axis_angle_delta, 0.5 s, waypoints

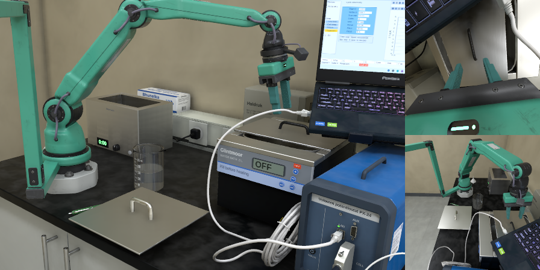R 581 -154 260, 20 -5 -98, -70 -70 -11, 48. Camera 222 -1179 493, 14 95 -28, 99 -14 3

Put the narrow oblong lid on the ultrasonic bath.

position: 2.0 -2.0 -4.1; rotation: -0.39 0.92 0.04 0.3
